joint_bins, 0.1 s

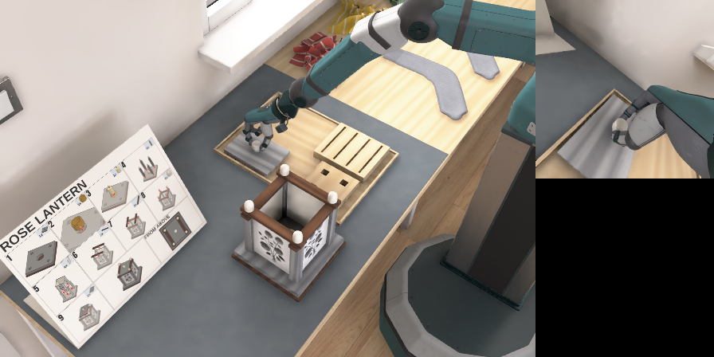R joints 71 81 63 -3 16, 313 -651 44, 17 2 -98, 11 -99 0, 11, tips 15 28 124, 16 63 125, 7 44 71. Torso joints 780. Base. Camera 1123 52 1197, -49 -40 -77, -63 78 -1

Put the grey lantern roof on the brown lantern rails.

128 128 128 128 128 0 128 128 128 128 128 128 128 128 128 128 128 128 128
